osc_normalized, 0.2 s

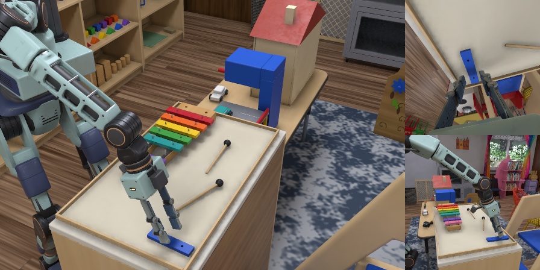R 720 -84 60, 38 9 -92, -24 97 0, 42. Camera 1306 -585 888, -56 59 -58, 73 69 0

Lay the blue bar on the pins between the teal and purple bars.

[0.000, 0.000, -0.007, 0.000, -0.006, 0.000, 0.39]
